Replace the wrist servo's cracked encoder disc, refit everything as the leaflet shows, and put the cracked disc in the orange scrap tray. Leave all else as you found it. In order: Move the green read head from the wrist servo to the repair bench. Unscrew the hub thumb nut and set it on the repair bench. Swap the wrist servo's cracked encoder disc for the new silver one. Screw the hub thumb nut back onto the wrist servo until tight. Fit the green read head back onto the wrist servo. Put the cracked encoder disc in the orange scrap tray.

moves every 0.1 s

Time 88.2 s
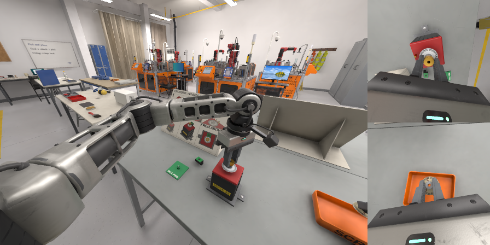C528 R628591297522575562594500466018e618562191 L538578324499600500407499464025e467534325

L500500499500556500500
L500500499500555500500
L500500499500555500500
L500500499500556500500
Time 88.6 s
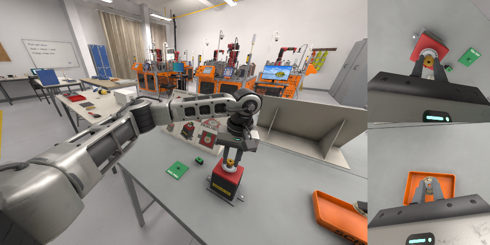C528 R628591297522575562594500466018e618562192 L538578324499600500406499534025e467534325

L500500499500556500500
L500501499500556500500
L500501499500554500500
L500501499500537500500
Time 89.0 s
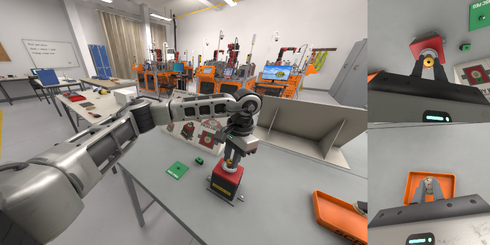C528 R629591297522575562594500466018e618562192 L538578324500600501470499595025e467534325

L500500499500516500500
hold
hold
L500500500500499500510
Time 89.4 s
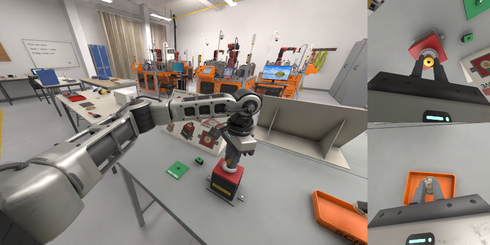C528 R628591297522575562594500466018e618562191 L538578324500600501484499599025e467534325

hold
L500500500500498500500
L500501500500482500500
L499500500500460500500
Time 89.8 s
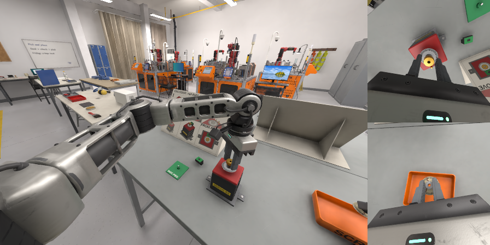C528 R628591297522575562594500466018e618562192 L538578324500600500473499596035e467534326

L499500500500448500500
L500500500500445500500
L500500500500444500500
L500500500500444499500
